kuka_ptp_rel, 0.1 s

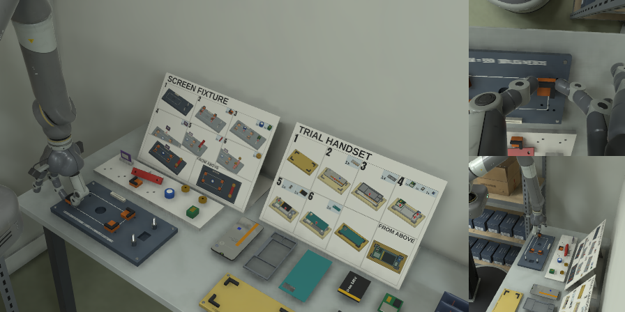R joints -8 50 2 119 -15 13 -57, 489 76 53, 0 -1 -100, 28 96 -1, 23, tips 0 -25 176, 30 99 175, 0 22 178, -30 103 173. Torso joints 901. Base. Camera -378 -623 964, 79 21 -58, 31 -95 8

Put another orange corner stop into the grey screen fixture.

GRIP(8.6)
